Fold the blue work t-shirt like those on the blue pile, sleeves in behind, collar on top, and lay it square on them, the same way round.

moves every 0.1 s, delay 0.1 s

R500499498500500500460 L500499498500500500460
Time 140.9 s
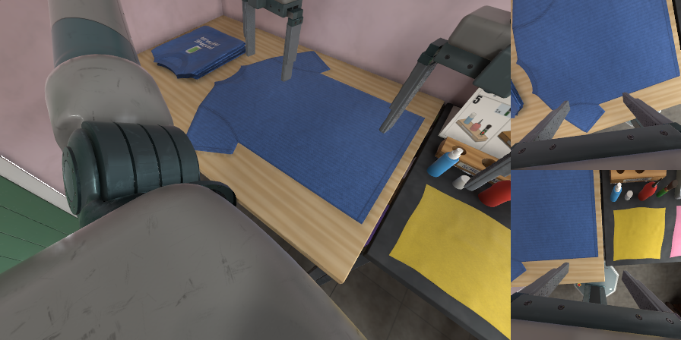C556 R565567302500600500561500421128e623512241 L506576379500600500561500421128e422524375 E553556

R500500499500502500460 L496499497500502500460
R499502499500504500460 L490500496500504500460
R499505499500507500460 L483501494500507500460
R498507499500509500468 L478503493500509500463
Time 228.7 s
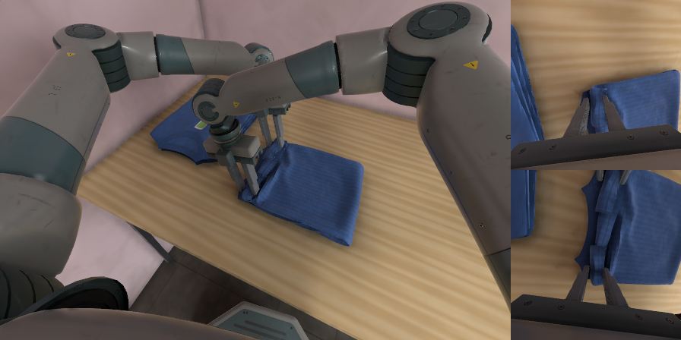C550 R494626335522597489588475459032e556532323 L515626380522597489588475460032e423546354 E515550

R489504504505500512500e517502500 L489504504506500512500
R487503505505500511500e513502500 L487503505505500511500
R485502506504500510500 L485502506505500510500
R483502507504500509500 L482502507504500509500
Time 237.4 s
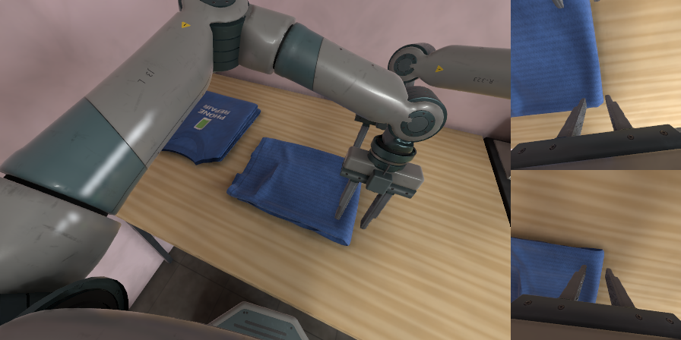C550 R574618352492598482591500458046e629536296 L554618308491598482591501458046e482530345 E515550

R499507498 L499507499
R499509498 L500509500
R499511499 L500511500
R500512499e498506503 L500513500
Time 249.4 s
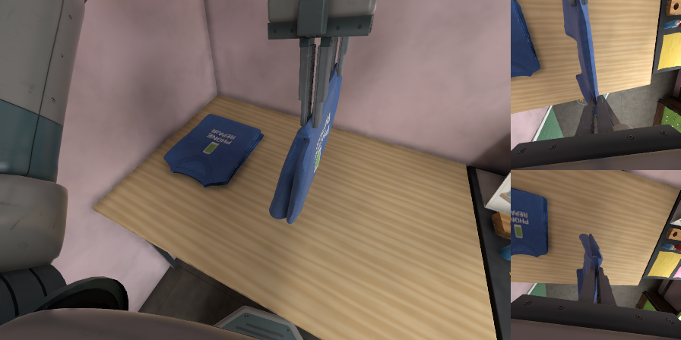C550 R543559367507597475589483458006e582504310 L522559324507596474589482459007e435506346 E515550

B544483540
B547482542
B545483541
B541484538
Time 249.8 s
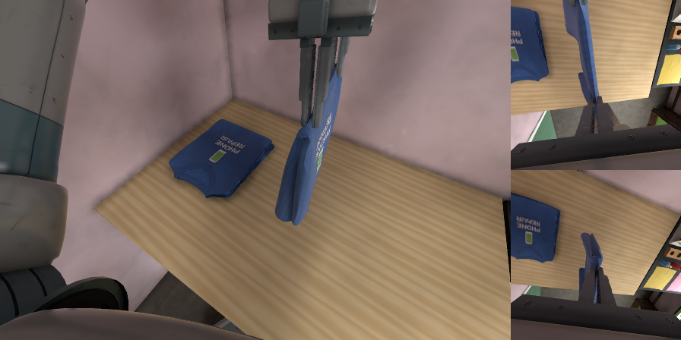C550 R542560367507596474589483458006e580504307 L522560323507596474589482459007e434506343 E515550

R499497496 B534487532
B526490524
B515494514
hold
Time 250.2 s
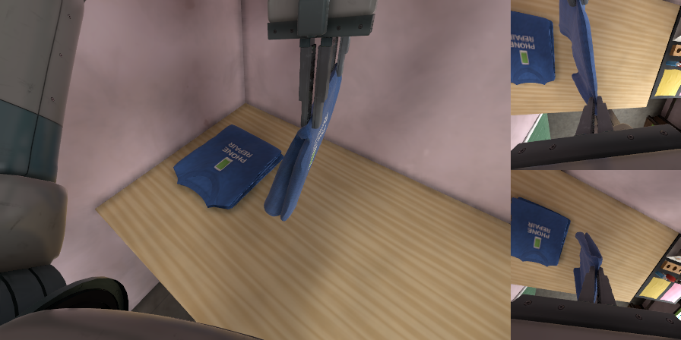C550 R542559366507596474589483458006e581503308 L522559322507596474589482459007e433506343 E515550

hold
hold
hold
hold
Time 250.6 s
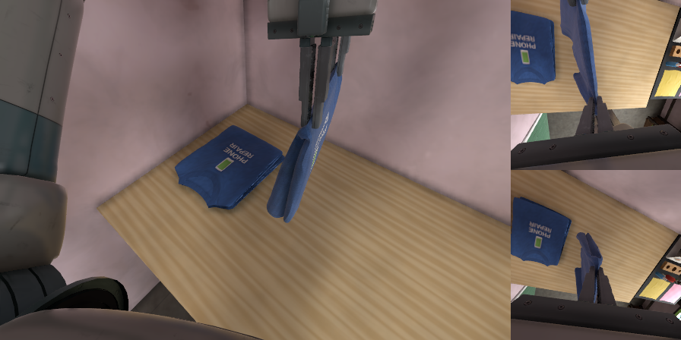C550 R542559366507596475589483458006e582503311 L522559323507596474589482459007e434506346 E515550

hold
hold
hold
hold
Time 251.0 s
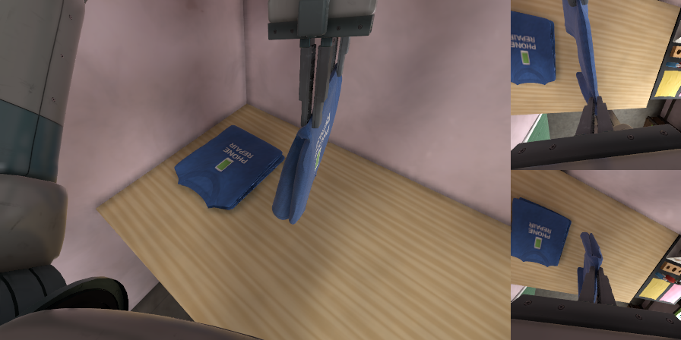C550 R542559366507596474589483458006e581503310 L522560323507596474589482459007e434506344 E515550

hold
hold
hold
hold
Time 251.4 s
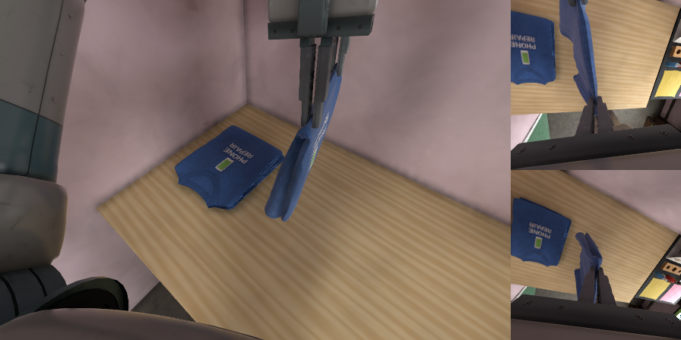C550 R542559366507596474589483458006e581503310 L522559323507596474589482459007e434506345 E515550

hold
hold
hold
hold
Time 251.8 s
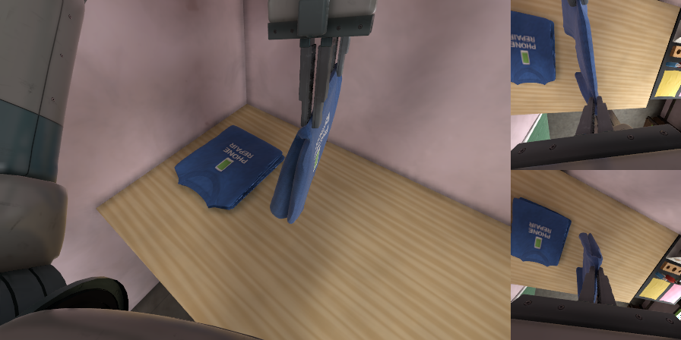C550 R542559366507596474589483458006e581503310 L522559323507596474589482459007e434506345 E515550

hold
hold
hold
hold
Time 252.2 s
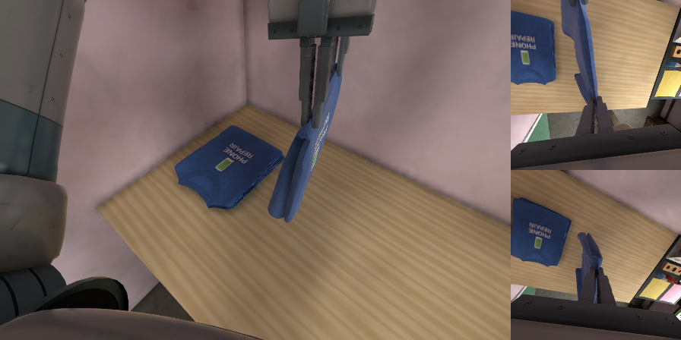C550 R542559366507596474589483458006e581503310 L522559323507596474589482459007e434506345 E515550

hold
hold
hold
hold
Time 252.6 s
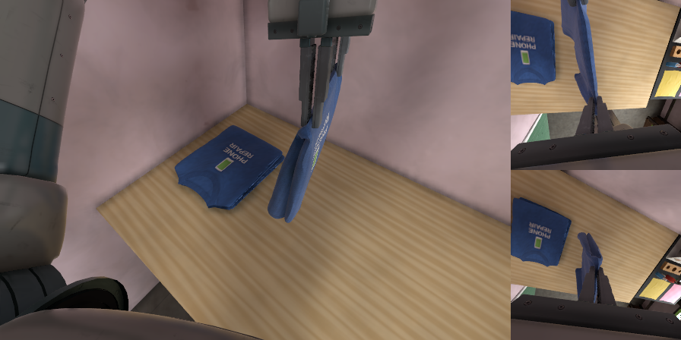C550 R542559366507596474589483458006e581503310 L522559323507596474589482459007e434506345 E515550

hold
hold
hold
hold
hold
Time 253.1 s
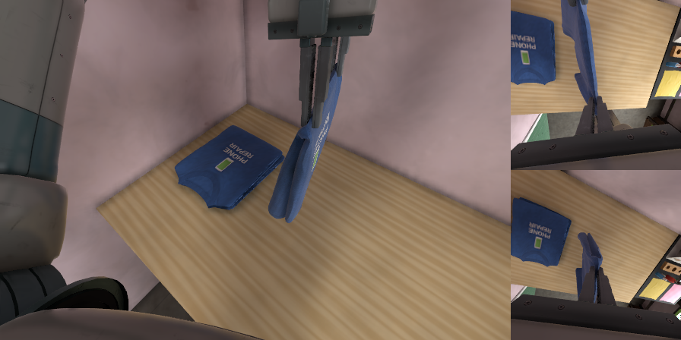C550 R542559366507596474589483458006e581503310 L522559323507596474589482459007e434506345 E515550

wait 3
Le500496498
Le499484492
Le498471485
Le498464480
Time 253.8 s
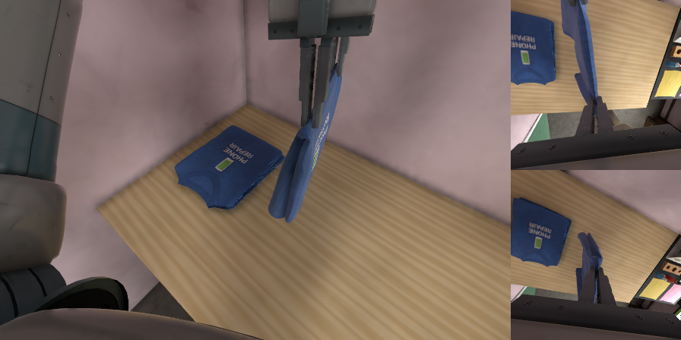C550 R542559366507596474589483458006e581503310 L522559323507596474589482459007e433504344 E515550

Le499462477
Le501462475
Le504463474
Le506464473
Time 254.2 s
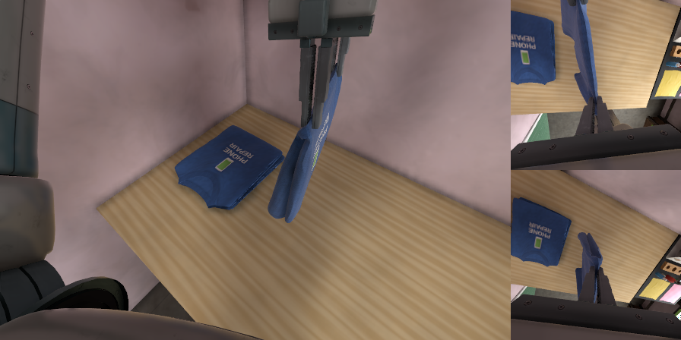C550 R542559366507596474589483458006e581503310 L522559323507596474589482459007e433492337 E515550

Le508465472
Le508471477
hold
hold
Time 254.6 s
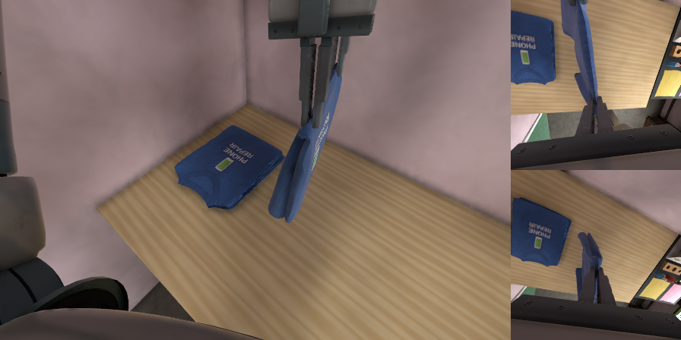C550 R542559366507596474589483458006e581503310 L522559323507596474589482459007e434480328 E515550

hold
hold
hold
hold
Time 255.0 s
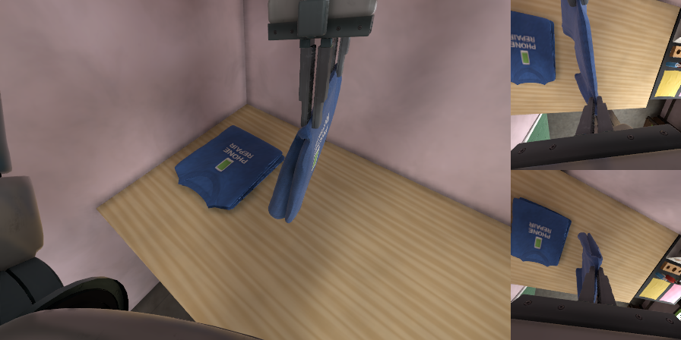C550 R542559366507596474589483458006e581503310 L522560323507596474589482459007e435478326 E515550

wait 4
R498499499500501500500 L496499500500501500500
R496499500500503499500 L491499502499503499500e492512509
R494499501499505499500 L486499505499505499500e486519515
R492499502499506498500 L483500507499506499500e483521516
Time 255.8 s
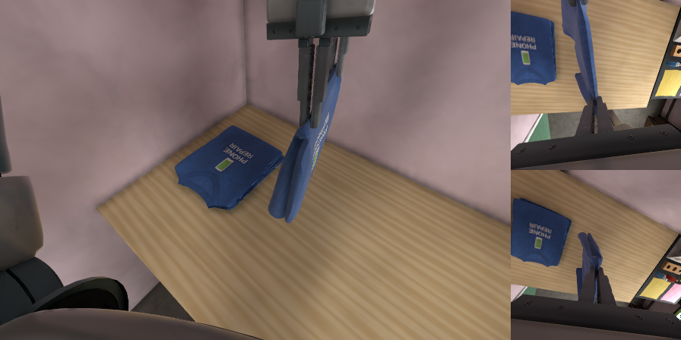C550 R542559367506596474589483457006e581503311 L521560323507596474589482458007e434479327 E515550

R491500502499507498500 L480500509499507499500e482518513
R490500502499508498500 L478500509499508498500
R489499501499509498500 L476499509498509498500
R488499500498509498500 L474499510498510498500
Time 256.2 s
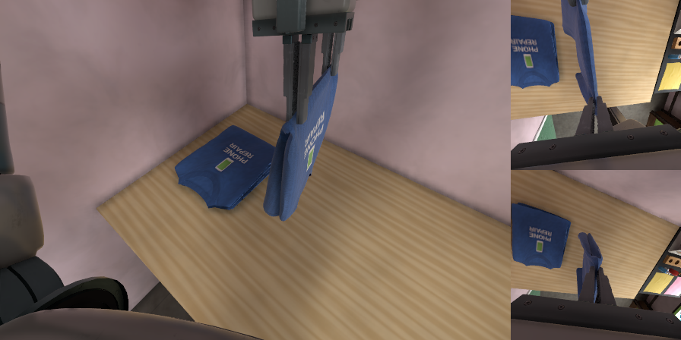C550 R539559368507596472585480451006e577504312 L516560326507596472585480451007e428484330 E515550

R486499500498510498500 L472499511498510498500
R485500500498511498500 L470500512498511498500e478515506
R484500500498512498500 L469500513498512498500
R483500499498513497500 L467500513498513498500
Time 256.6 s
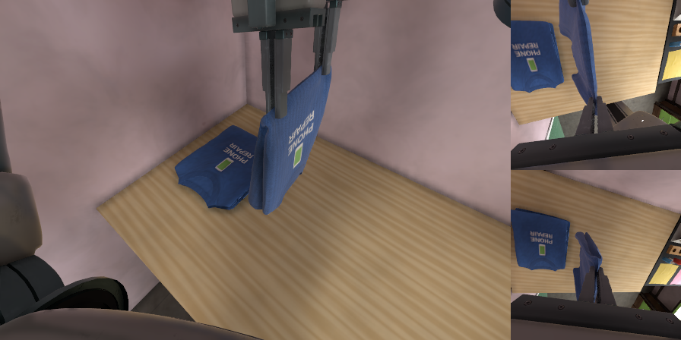C550 R535559368505595470578477442006e571506314 L507560330506595469579477443007e420489333 E515550

R483500498498513497500 L466499513498514498500
R482500497498514497500 L465500514498514498500
R481500496497514497500 L464500514498515497500e477518503
R480500496497515497500 L464500515497515497500e478517502
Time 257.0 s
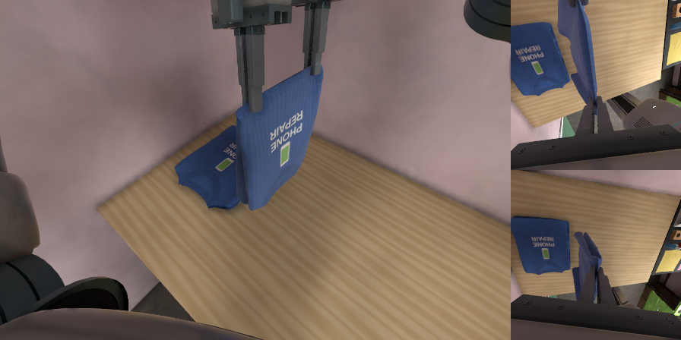C550 R529560368504594467569473432006e565507315 L496560335504594466569473432007e412495334 E515550

R479500494497516497500 L463500514497515498500
R478500493497517498500 L462500514497515498500
R477501491496518498500 L461500514497515499500e483512500
R476501488496519499500 L461499515496516499500e484511499
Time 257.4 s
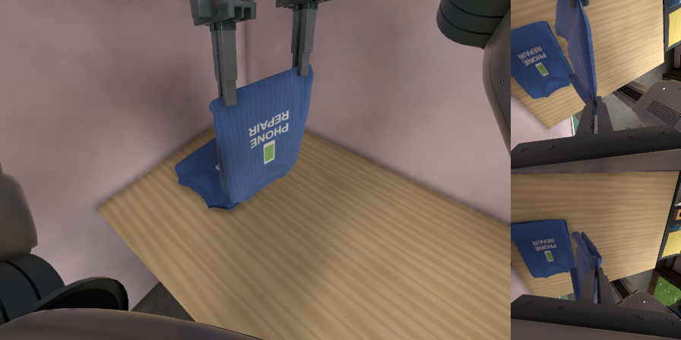C550 R523560367501593463555469422006e560509316 L484560340501593463556469423007e404500334 E515550

R474501486496519499500 L460500515496516499500e486511500
R473500484496520499500 L459500515496516499500e486514501
R472500482496520499500 L459500515496516499500e487515502
R470500481496520499500 L459500515496516499500e488515502
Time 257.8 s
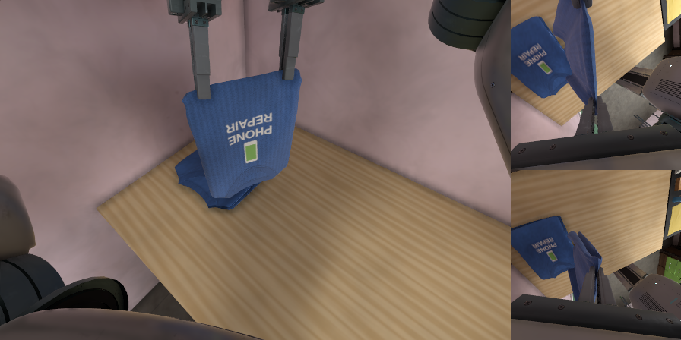C550 R514561364494591459537464414006e558510316 L471560345496591459541464416007e398503333 E515550

R469500479495520499500 L460500514496516499500e489514502
R469500479495520499500 L462500513496516499500e491508499
R469500479495520499500 L463501512496516499500e494502497
R469500479496520499500 L464501511496516499500e496496495
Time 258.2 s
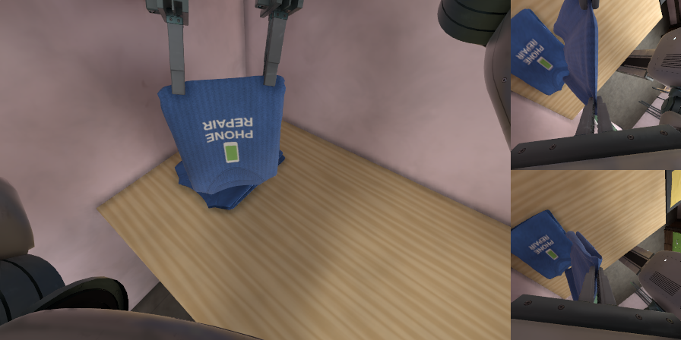C550 R504561358486589457517460410006e560508315 L458561350490589456525459412007e394507333 E515550

R469500479496520500500 L466500510496516499500e497494495
R468500480497519500500 L468500509497515499500e498492495
R468501481497518500500 L470500508498514500500e498495496
R468501481498517501500 L471500508498513500500e497497496
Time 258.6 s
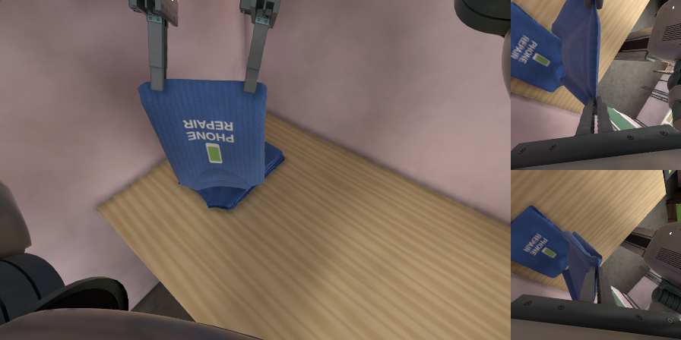C550 R494562352478588457497456410006e562505314 L446562354484587454509455411007e392506331 E515550

R469501482498517501500e502490495 L472500507499512501500e498496496
R469500482499516501500 L473500507499512501500e499494496
R470500482499516501500 L476500506499512501500e499492495
R471500482499515501500 L477500506499511500500e500492495
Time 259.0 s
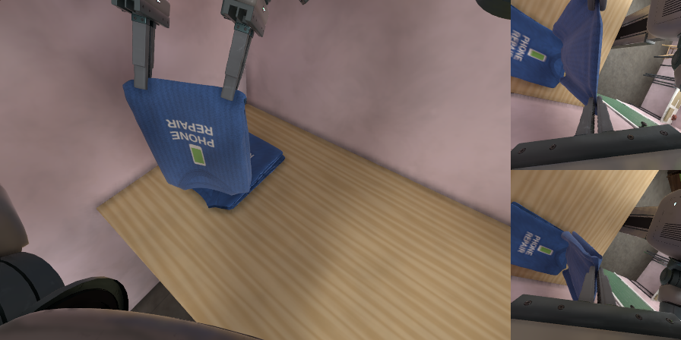C550 R483562347470587460481454414006e563501312 L437562357477586455497453412007e390504329 E515550

R471500482499515501500 L478501505499511500500e500494496
R472501483499514501500 L479501505499510501500e499495496
R473500483499514501500 L481501504499510501500e499497497
R474500484499513501500 L482500503499509501500e499497497
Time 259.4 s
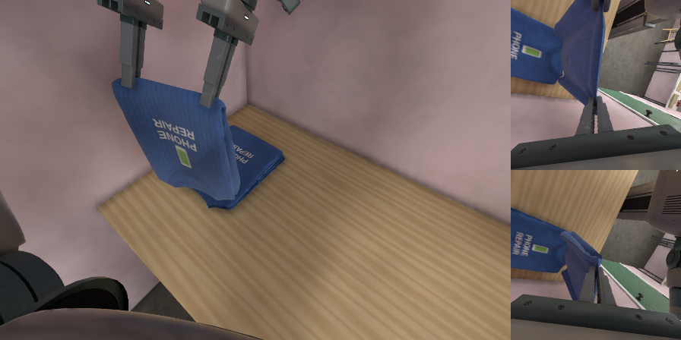C550 R474563342463586465467453418006e563497310 L429563359472586457487452413007e389501327 E515550

R476500484499512501500 L484500502500509500500e498498497
R477500485499511501500 L486499501500509500500e498498498
R478500486499510501500 L487500501500508500500e498499498
R480500487499510500500 L488500501499507500500e499500499
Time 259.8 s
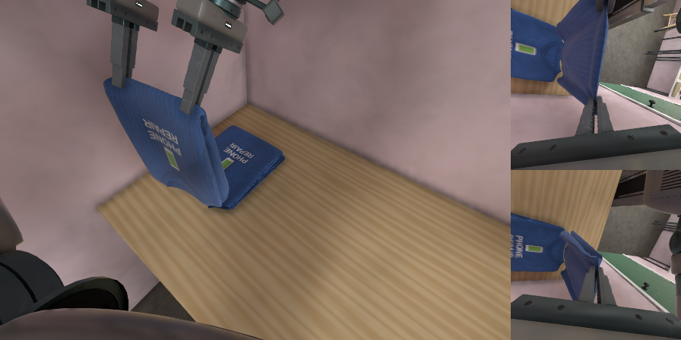C550 R465563337458585469457451424006e562493307 L424563361468585459478451415007e388500325 E515550

R482500488499509500500 L490500501499506500500e499501500
R484500489499508500500 L491499501499506501500e499501500
R486500490500507501500 L493499500500505500500e500501501
R489500492500506501500 L494499499500504500500e500501500
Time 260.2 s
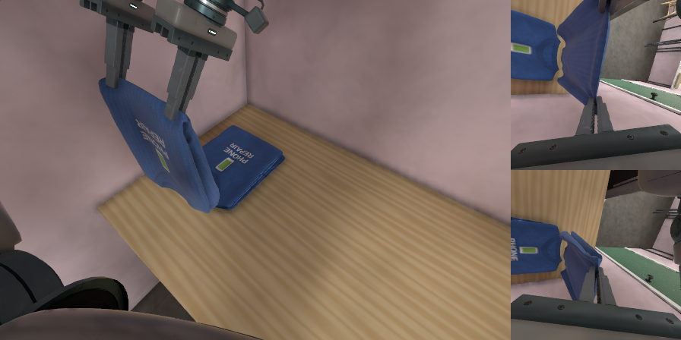C550 R459564334455585473449451429006e559490306 L420564362465585460472450418007e387500324 E515550

R493500494 L496499499500503500500
hold
R499499497 L500499499
hold
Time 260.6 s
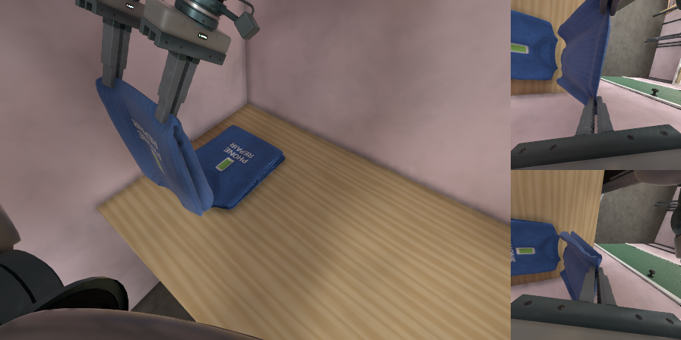C550 R456564332453585475446450432006e558489305 L418563362463585462469450419007e387500324 E515550

hold
hold
hold
hold
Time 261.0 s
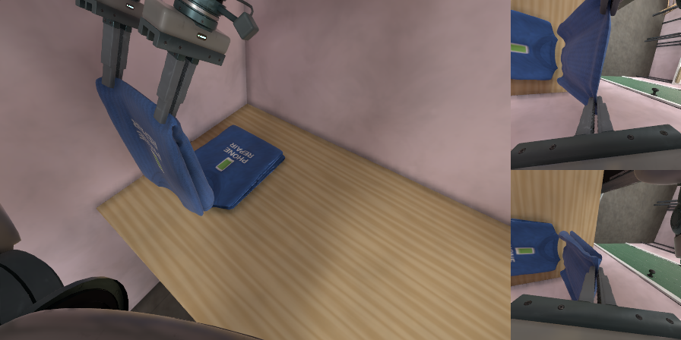C550 R455564332453585475446450432006e558489304 L418564362463585462469450419007e387500324 E515550

R503498498 L502498498
hold
hold
hold
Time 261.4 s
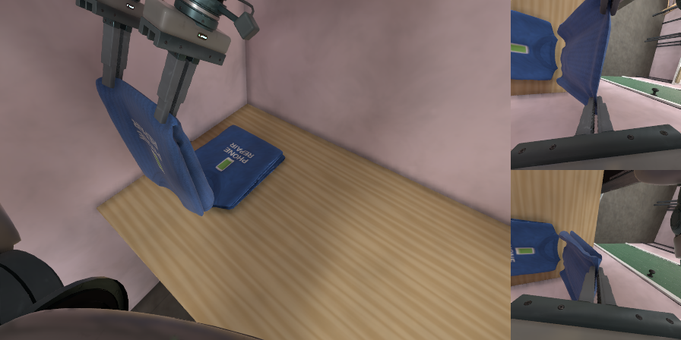C550 R456564332453585475446450432006e559488304 L419563362463585462469450419007e387500324 E515550

R501499498
hold
hold
hold
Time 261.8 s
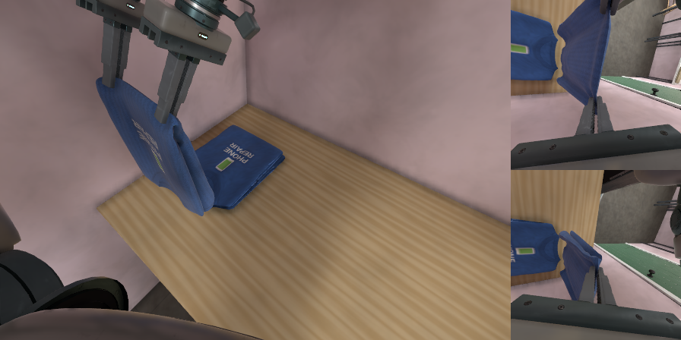C550 R456564332453585475446450432006e559488304 L419563362463585462469450419007e387500324 E515550

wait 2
R504502499 L503501499
R506505500 L506504500
R509508501 L509507501
R511509502 L510509502
R511510502 L511510503
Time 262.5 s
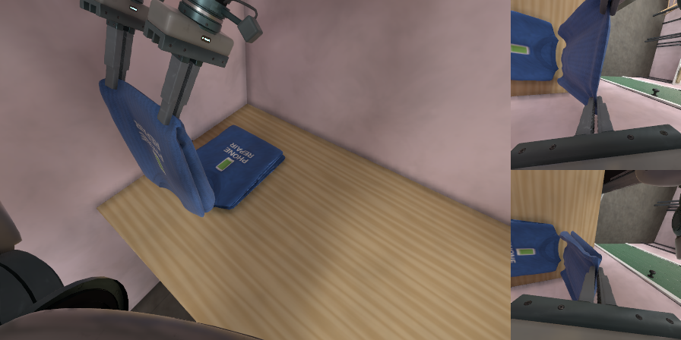C550 R457565332453585475446450432006e560489305 L420565362463585462469450419007e388500325 E515550

R511510502499500499500 L511511503
R511511503 L511512504
R511512504 L511513505
R511513506 L510513506
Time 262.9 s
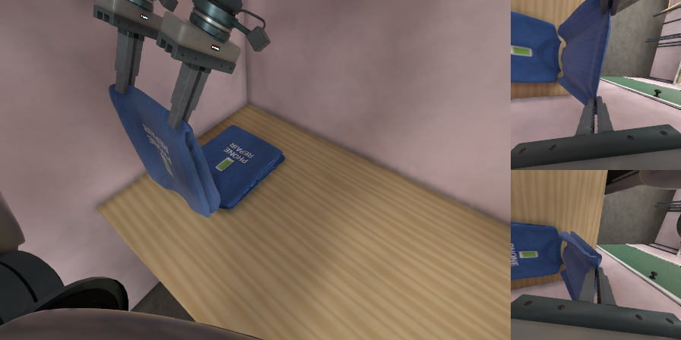C550 R460569334453585475446450432006e562491306 L423569363463585462469450419007e390501327 E515550

R511514507 L510514507
R511515508 L510514508e513505511
R511516508 L511515508
R511517509 L511516509
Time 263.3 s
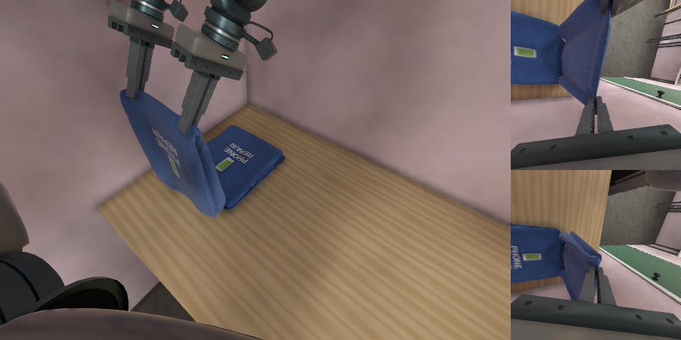C550 R463573336454585474446450433006e564494308 L426573366463585462469450419007e393503330 E515550

R512517510 L512517510
R513517512 L513517513
R514518513501500499500 L514517514501501499500
R515518515 L515518516502501499500
